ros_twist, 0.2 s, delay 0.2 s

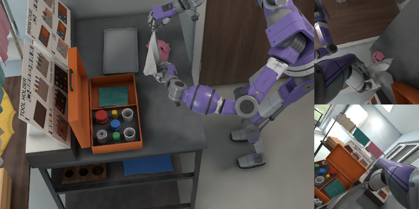R 590 20 1189, 36 -9 -93, 93 12 35, 0, tips 16 40 125, 17 52 126, 4 45 124, -13 47 121. L 585 69 955, 69 -59 -42, 65 76 0, 19, tips 15 -30 124, 21 -64 125, 4 -64 125, -13 -65 122. Base. Camera 720 1359 2507, -6 -58 -81, -99 12 -2

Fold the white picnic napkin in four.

right_twist: {linear: {x: 0.000, y: 0.000, z: 0.000}, angular: {x: 0.00, y: 0.00, z: 0.00}}
right_gripper: {position: 0.000}
right_thumb: {thumb_x: 0.000, thumb_y: 0.000, thumb_z: 0.000}
right_index: {index_x: 0.000, index_y: 0.000, index_z: 0.000}
right_middle: {middle_x: 0.000, middle_y: 0.000, middle_z: 0.000}
right_ring: {ring_x: 0.000, ring_y: 0.000, ring_z: 0.000}
left_twist: {linear: {x: 0.003, y: 0.000, z: 0.001}, angular: {x: 0.00, y: 0.00, z: 0.00}}
left_gripper: {position: 0.011}
left_thumb: {thumb_x: 0.000, thumb_y: -0.008, thumb_z: 0.004}
left_index: {index_x: 0.000, index_y: 0.013, index_z: 0.002}
left_middle: {middle_x: 0.000, middle_y: 0.015, middle_z: 0.000}
left_ring: {ring_x: 0.000, ring_y: 0.024, ring_z: -0.002}
cmd_vel: {linear: {x: 0.000, y: 0.000}, angular: {z: 0.00}}
